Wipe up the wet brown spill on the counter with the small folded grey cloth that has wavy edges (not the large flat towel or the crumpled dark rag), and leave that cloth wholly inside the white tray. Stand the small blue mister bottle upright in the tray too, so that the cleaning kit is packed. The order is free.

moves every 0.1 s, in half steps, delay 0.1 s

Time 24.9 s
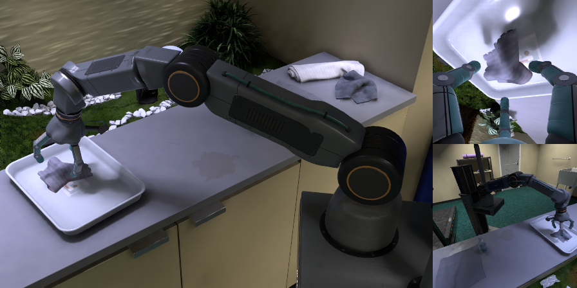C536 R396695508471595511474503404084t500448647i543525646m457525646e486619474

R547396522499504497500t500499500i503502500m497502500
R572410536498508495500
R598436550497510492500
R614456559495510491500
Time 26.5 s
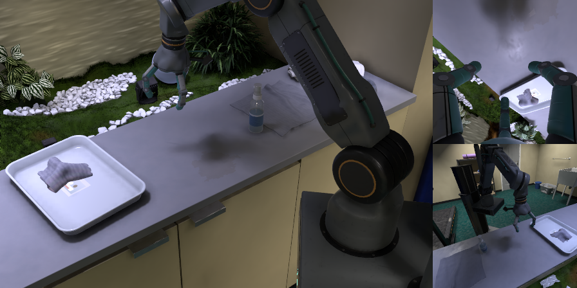C536 R470670544489599505452500412089t500447647i545526646m455526646e527578488

R623484562494512489500
R623482562495510491500
R625486563497510492500
R626490561497508492500
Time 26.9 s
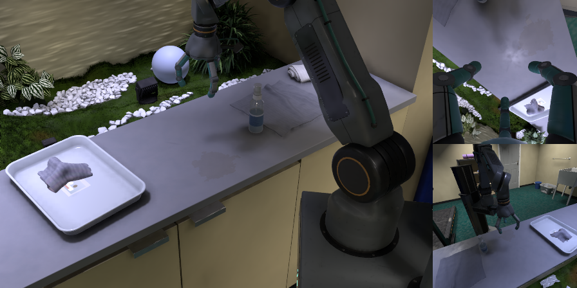C536 R489668553494600503447499415089t500447647i545526646m455526646e534577491

R626494561497508492500
R624498561497506492500
R617500557498506495500
R606502553498504495500
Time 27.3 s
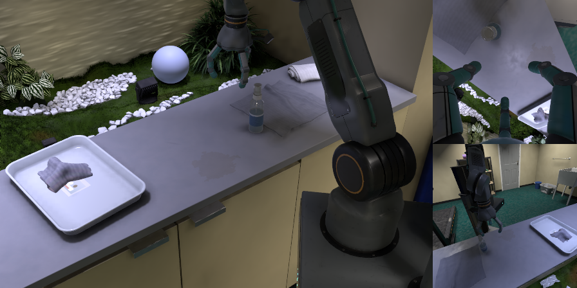C536 R510667563498600501443499418089t500447647i545526646m455526646e543576496

R583502541
R559502529499502497500
R532500516
hold
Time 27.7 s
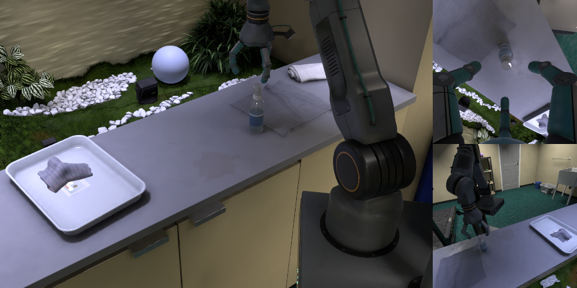C536 R524668570499600500442499419089t500447647i545526646m455526646e550578501

hold
hold
hold
hold
